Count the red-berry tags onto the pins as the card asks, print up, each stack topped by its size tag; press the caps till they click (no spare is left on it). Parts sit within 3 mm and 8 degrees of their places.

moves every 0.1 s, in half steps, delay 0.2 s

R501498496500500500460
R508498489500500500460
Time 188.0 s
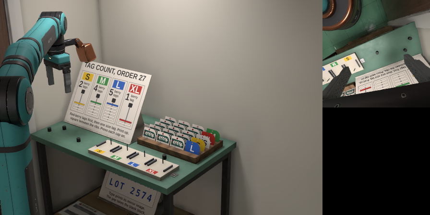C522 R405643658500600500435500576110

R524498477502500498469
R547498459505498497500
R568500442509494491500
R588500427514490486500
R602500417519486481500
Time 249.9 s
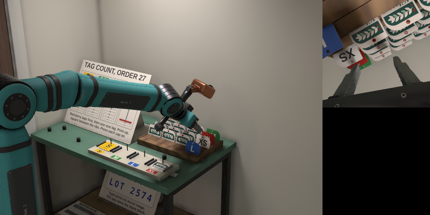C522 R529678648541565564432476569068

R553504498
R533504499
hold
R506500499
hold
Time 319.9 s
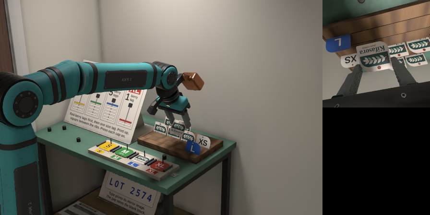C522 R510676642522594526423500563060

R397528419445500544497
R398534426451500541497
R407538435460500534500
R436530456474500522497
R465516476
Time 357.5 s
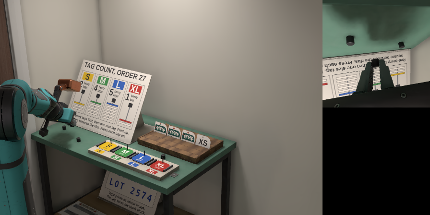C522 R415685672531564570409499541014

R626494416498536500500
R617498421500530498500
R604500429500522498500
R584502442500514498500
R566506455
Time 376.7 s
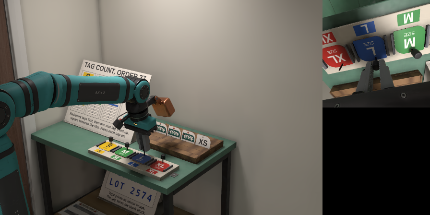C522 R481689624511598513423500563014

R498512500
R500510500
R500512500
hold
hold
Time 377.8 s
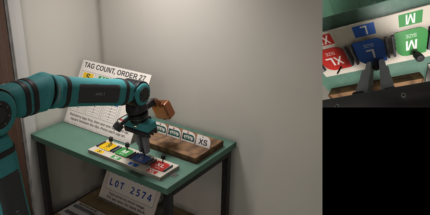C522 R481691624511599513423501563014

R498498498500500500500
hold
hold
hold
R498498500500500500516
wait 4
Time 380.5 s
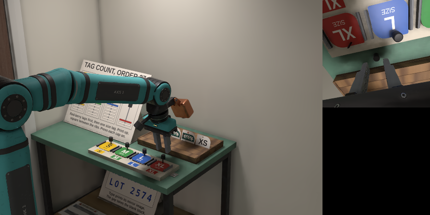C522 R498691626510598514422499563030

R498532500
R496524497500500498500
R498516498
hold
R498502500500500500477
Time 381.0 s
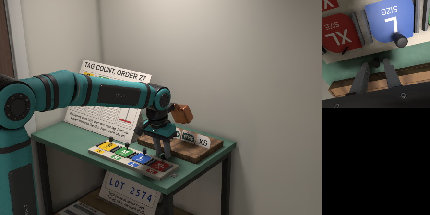C522 R497698627511599513423501563030

hold
hold
hold
hold
hold
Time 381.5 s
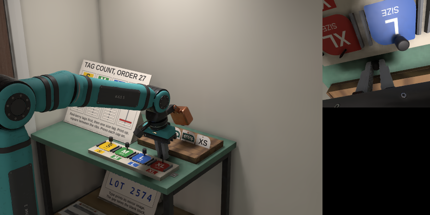C522 R497698627511599513423501563013

R500488498
R500476498
R499462496
R498454490
R498446473
R498444457502500500500
R499454441
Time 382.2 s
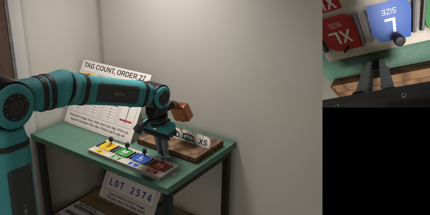C522 R497693626511599513423501563013

R498466433
R498484437
R498498447
R499506465
R499508480
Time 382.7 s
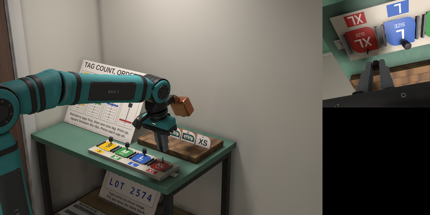C522 R497686614511598514422500563013

hold
hold
hold
hold
R498504500
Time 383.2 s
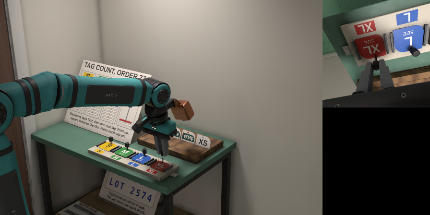C522 R497687611511599513423500563013

R496510499
R496514499
R498514500
R498514498
R500514498
R498514498
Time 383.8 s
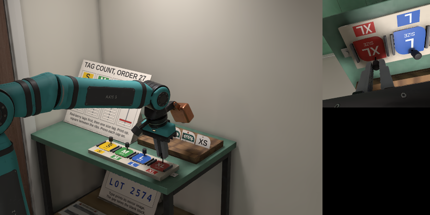C522 R497690611511599513423500563013

R500512500
R498514500
hold
hold
hold
R498504500
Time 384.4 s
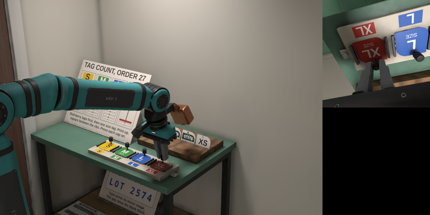C522 R497691611511598514423500563013

R498496502
R498494502
hold
hold
R498498500500500500500
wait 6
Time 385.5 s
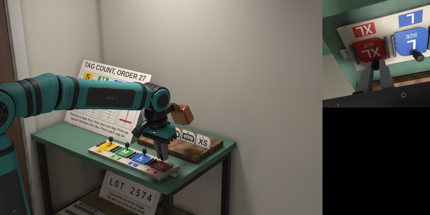C522 R497691611511599513423501563013

hold
R498498500500500500516
hold
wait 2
R495476493502500500530
R488452488
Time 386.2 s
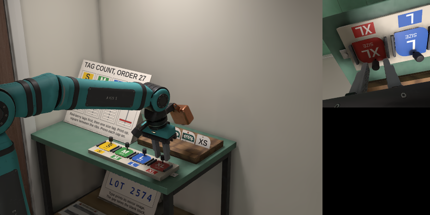C522 R497691611511599513423501563029

R476424474500500502500
R466406460
R459398449497500504500
R456400447495500503500
R461414452
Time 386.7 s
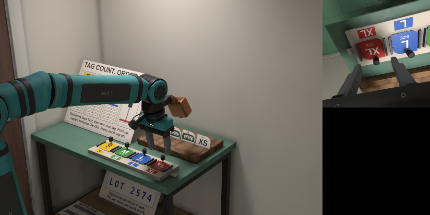C522 R493679607510599513423500563059

R468434461
R478454472498500502500
R485472481
R492484489
R495492495
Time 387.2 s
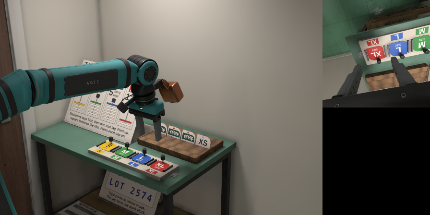C522 R486664598509599511422500563059

hold
hold
hold
hold
hold
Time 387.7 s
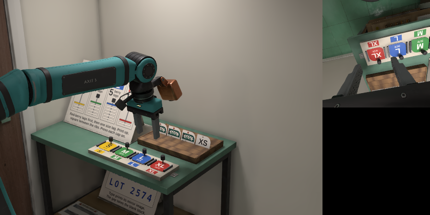C522 R486663597508599510422500563059

hold
hold
hold
hold
hold
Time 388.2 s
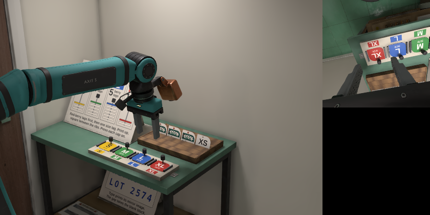C522 R485663597508599510422500563059

done
